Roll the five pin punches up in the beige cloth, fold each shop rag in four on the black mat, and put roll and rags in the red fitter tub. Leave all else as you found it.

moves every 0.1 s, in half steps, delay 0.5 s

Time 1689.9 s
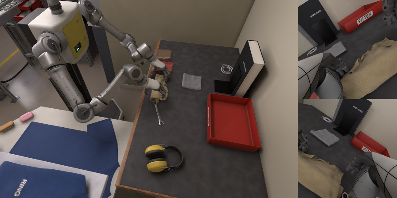C551 R508703425505599509599497488089t510498634i525603636m506603636r489604632e411690381 L519718474501600491403504526089t510503635i525397636m507397635r488398631e457699561

Lt499504499i500501500m500500499r499500500
Lt500501500m500501500r500501500
L496498502t499503500i500498500r500501500
Lt500493500i500502500m500502500r500504500
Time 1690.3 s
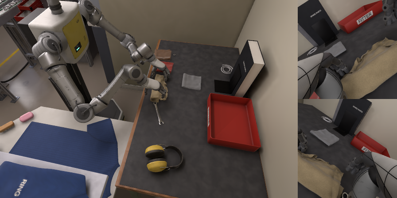C551 R508703425505599509599497488089t510498634i525603636m506603636r489604632e411690381 L519718474501600491403504526081t511498635i525401636m507400636r489400631e457699561

L498500501t500500499i500501500m500501500r501500500
Lt500499499i500501500r500499500
Lt499500500i500501500m500502500r500499500
L496500502t500492501i500505500m500504500r500504500
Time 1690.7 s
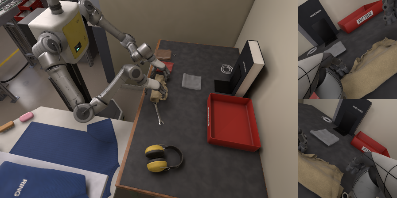C551 R508703425505599509599497488089t510498634i525603636m506603636r489604632e411690381 L519718474501600491403504526084t510501634i525401636m507400635r488400631e457699561

L496502502t500485501i500509500m500506500r500507500
Lt500483500i500509500m500506500
Lt500485500i500506500m500505500r500505500
Lt500502499i500496500m500498500r500501500
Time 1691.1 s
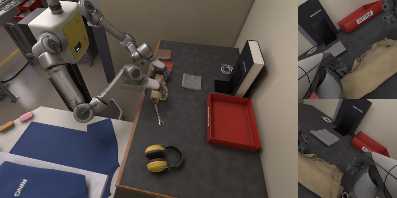C551 R508703425505599509599497488089t510498634i525603636m506603636r489604632e411690381 L519718474501600491403504526081t511499634i525401636m507401635r489401631e456699561

Lt499507499r500497500
L499502503t499509499
Lt499508499
Lt499507500
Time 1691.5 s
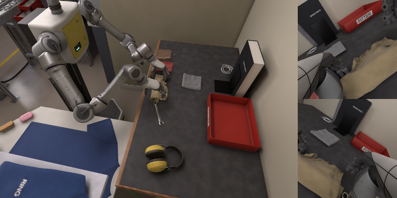C551 R508703425505599509599496488089t510498634i525603636m506603636r489604632e411690381 L518718474501600491403503526063t512488635i525411636m506408635r489407631e456699561

Lt500502500m500501500r500501500
Lt500498501r500503500
Lt501491500i500502500m500502500r500505500
Lt501484500i500506500m500503500
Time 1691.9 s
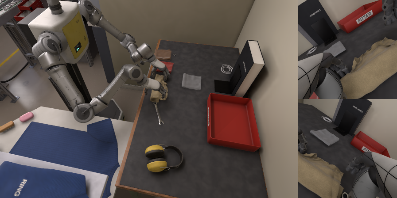C551 R508703425505599509599497488089t510498634i525603636m506603636r489604632e411690381 L518718474501600491403503526071t512493634i525406636m506405635r489405631e456699561

L499502503t501479499i500509500m500505500
Lt500501500i500499500m500501500r500499500
Lt499508500i500496500m500499500r500497500
Lt498513500
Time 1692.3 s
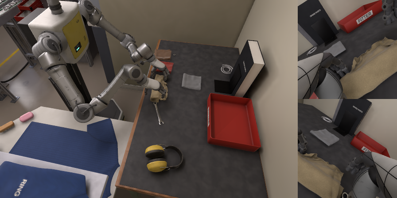C551 R508703425505599509599497488089t510498634i525603636m506603636r489604632e411690381 L518718474501600491403503526072t511495634i525406636m506406635r489408631e456700561

Lt498512500
hold
Lt499504500m500501500r500501500
L496500502t500499500m500501500r500503500
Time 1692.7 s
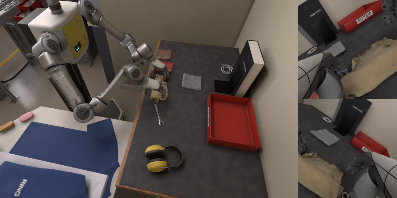C551 R508703425505599509599497488089t510498634i525603636m506603636r489604632e411690381 L518718474501600491403504526055t513482634i525410636m506409635r489409631e456699561

Lt500492500i500502500m500502500r500505500
Lt501485500i500506500m500503500
Lt501480498i500509499m500505499
Lt500501500i500500499m501500500r500499500
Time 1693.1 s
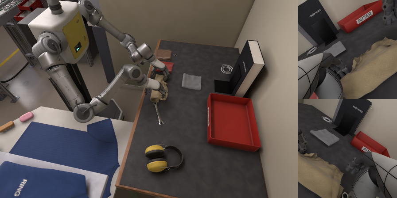C551 R508703425505599509599497488089t510498634i525603636m506603636r489604632e411690381 L518718474501600491403503526069t511493634i525407636m506408635r489407631e456699561

Lt499509500i500497500m500498500r500497500
L499500503t498514501
Lt498511500
L497500503t499508500
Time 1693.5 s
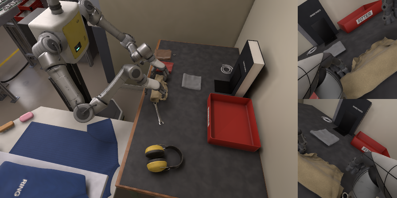C551 R508703425505599509599497488089t510498634i525603636m506603636r489604632e411690381 L518718474501600491403503526053t513481634i525413636m506411635r489412631e456700561

Lt499503500m500501500r500501500
Lt500497500m500501500r500504500
Lt501490500i500504500m500502500r500505500
Lt501482499i500508500m500503500
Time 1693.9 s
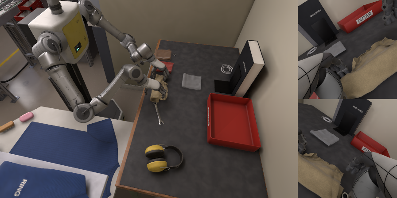C551 R508703425505599509599497488089t510498634i525603636m506603636r489604632e411690381 L518718474501600490403504526061t512487634i525410635m507409635r489409631e456700561

Lt502478498i499511499m500505499r500503500
Lt500502500i500499500m500501500r499500500
Lt498511501r500497500
Lt497515501
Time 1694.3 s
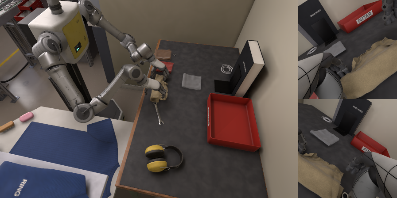C551 R508703425505599509599497488089t510498634i525603636m506603636r489604632e411690381 L518718474501600491403504526065t512491634i525410636m506410635r489411631e456700561

Lt498511500
Lt499508500
Lt500502500i500501500r500501500
Lt500496500r500504500
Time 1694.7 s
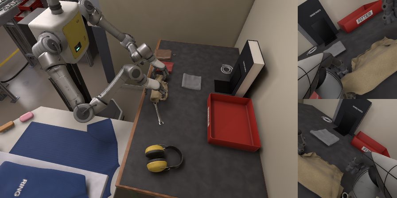C551 R508703425505599509599497488089t510498634i525603636m506603636r489604632e411690381 L518718474501600490403504526050t514480634i524414635m506413635r488413631e456700561

Lt501490500i500504500m500502500r500506500
Lt501484499i500507500m500503500
L498502501t501484498i500507499m500504499r500503500
Lt501486498i500508499m500506499r500504500
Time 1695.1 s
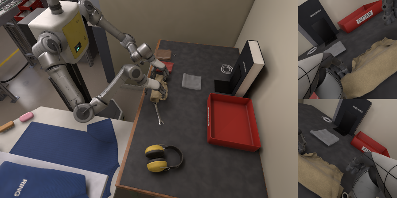C551 R508703425505599509599497488089t510498634i525603636m506603636r489604632e411690381 L518718474501600491403504526060t512489634i525412636m506412635r489411631e456700561

Lt500493499m500505500r500506500
Lt499498500i500503500m500504500r500506500
Lt499502501m500503500r500505500
L497500503t499503501m500502500r500504500
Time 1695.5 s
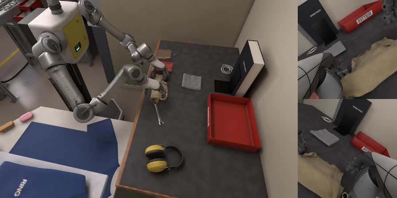C551 R508703425505599509599497488089t510498634i525603636m506603636r489604632e411690381 L518718474501600491403504526046t514479634i525417636m506414635r489416631e456700561

L497502503
Lt499504501m500501501r500502500
Lr500502500
Li500499500r499500500
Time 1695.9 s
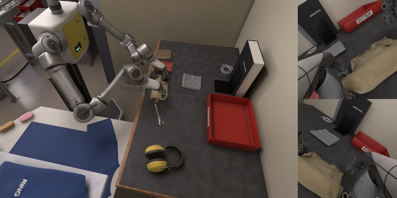C551 R508703425505599509599497488089t510498634i525603636m506603636r489604632e411690381 L518719474501600491403504526032t515470632i525423635m506420635r489423631e456700561

Lt499506501i500498500m500499500r500497500
L496502502t499507501i500497500r500494500
Lt499507501r500494500
Lt499508501
L497500503t498509501
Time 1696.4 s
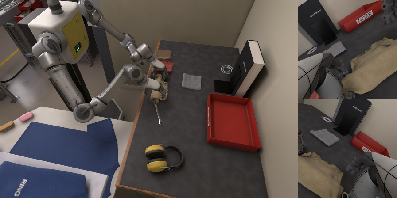C551 R508703425505599509599497488089t510498634i525603636m506603636r489604632e411690381 L518719474502600490403504526032t515471633i525423635m506422635r489427631e456700561

Lt498509501
Lt499508501
Li500500501
hold
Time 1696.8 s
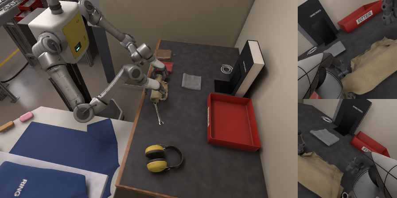C551 R508703425505599509599497488089t510498634i525603636m506603636r489604632e411690381 L518718474501600490403504526036t515473633i525420635m506421635r489420631e456700561

Lt499504500r500501500
Lt500501500i500501500r500502500
Lt500495499i500503499m500501500r500506500
Lt501489499i500506499m500503500
Lt501483497i500509498m500504499
Lt501486497m500504499r500502500
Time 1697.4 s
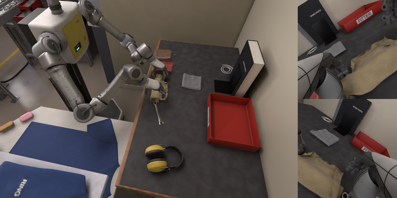C551 R508703425505599509599497488089t510498634i525603636m506603636r489604632e411690381 L518718474501600491403504526043t514479634i525420636m506420635r488420631e456700561

Lt500495500i500504500r500503500
Lt499501501m500502501r500504500
Lt499503502m500502501
L498500501t499502501m500502501r500503500
L498502501m500502500r500503500
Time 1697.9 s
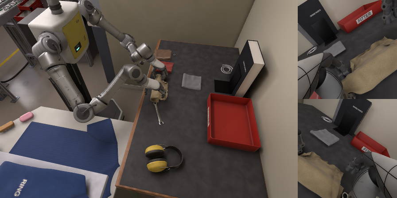C551 R508703425505599509599497488089t510498634i525603636m506603636r489604632e411690381 L518719474501600491403504526026t516468632i525428634m506424634r488426631e456700561

Lt499502500m500502500r500503500
hold
Lr500501500
Lt499504501i500498500m500500501r500495500
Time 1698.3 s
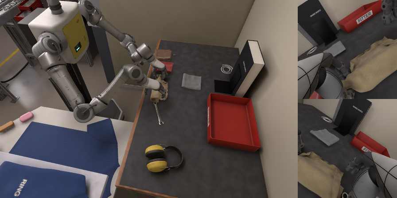C551 R508703425505599509599497488089t510498634i525603636m506603636r489604632e411690381 L518719474502600490403504526022t516467633i525430635m506426635r489430631e456700561

Lt499502501r500497500
Lt500498500i500501500m500501500r500501500
Lt500493498i500505499m500502499r500503500
Lt500492498
Lt501487497i499507499m500504499
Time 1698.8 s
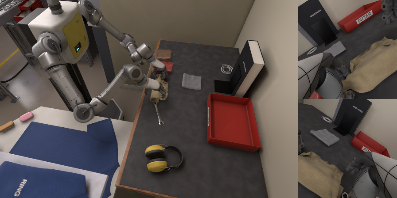C551 R508703425505599509599497488089t510498634i525603636m506603636r489604632e411690381 L518719474502600490403504526023t516467633i525429635m506428635r489432631e456700561

L497500503t500488496i499507498m500504499
Lt501485495i499509498m500506499r500501500
L496500502t500489496i499508498m500505499r500503500
L498500501t499493498i500506499m500503500
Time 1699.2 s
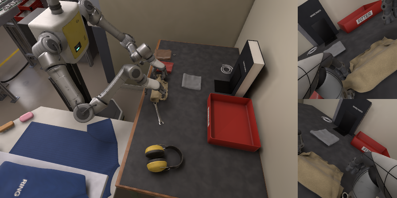C551 R508703425505599509599497488089t510498634i525603636m506603636r489604632e411690381 L518719474502600491403504526016t516463632i525432634m506429634r489432631e456700561

Lt499496499m500502500r500503500
Lt499498500i500504499r500503500
L499502503t499500500i500503499
Lt499499500m500501500
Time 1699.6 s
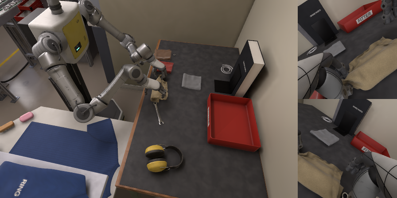C551 R508703425505599509599497488089t510498634i525603636m506603636r489604632e411690381 L518719474501600490403504526001t518453629i524437634m506434633r489433631e456700561

L497500503t499498500r500501500
Lt500491497i499507498m500503500
Lt500487495i498509497m500505499
Lt500486494i498510497r500501500
Lt501486494i498511496m500505499
Lt501486494r500502500
Lt501485494i499512496m500505499
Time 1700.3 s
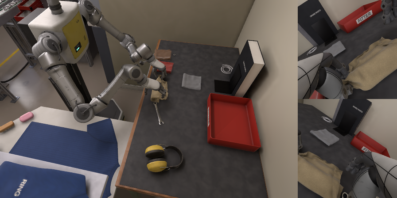C551 R508703425505599509599497488089t510498634i525603636m506603636r489604632e411690381 L518719474502600490403504526000t518453631i524438634m507436634r489438631e456700561

Lt501485494
Lt501485494r500501500
Lt501484493i498513495m499506498r500501500
Lt501484493
L499498503t501484493r500501500
Lt501484493
Lt501484493
L498498505t501484493
L499494507t501484493
L499492507498502501500t501484493
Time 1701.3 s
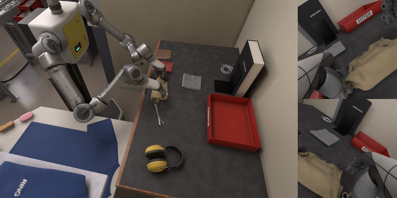C551 R508703425505599509599497488089t510498634i525603636m506603636r489604632e411690381 L518719474501600491403504526000t518453631i524437635m506438634r489441631e456700561

L499490507t501484493
L499492507498500501500t501484493
L500492509t501484493
L500492509498500501500t501484493
L500492509t501484493
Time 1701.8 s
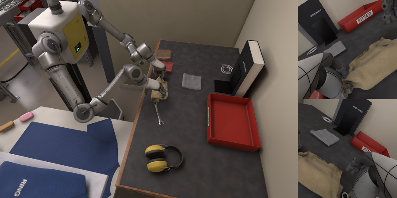C551 R508703425505599509599497488089t510498634i525603636m506603636r489604632e411690381 L518718475501600490404504526000t518453631i524437635m506438634r489441631e456700562

L500492509498500501500t501484493
L499492512t501484493
L499492512498502501500t501484493
L500492509t501484493
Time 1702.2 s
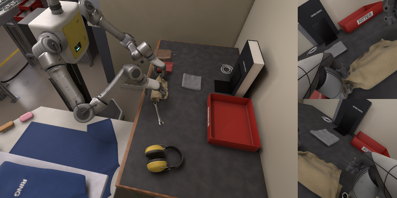C551 R508703425505599509599497488089t510498634i525603636m506603636r489604632e411690381 L518717476501599489404503526000t518453631i524437635m506438634r489441631e456700563

L500492509498500501500t501484493
L500492509t501484493
L500494509498500501500t501484493
L500492509t501484493
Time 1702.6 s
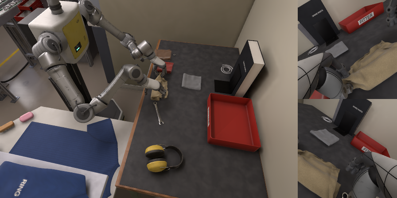C551 R508703425505599509599497488089t510498634i525603636m506603636r489604632e411690381 L518716478500599488404503527000t518453631i524437635m506438634r489441631e456700565

L500492509t501484493
L499494507497500499500t501484493i499514495
L498496505t501484493
Lt501484493
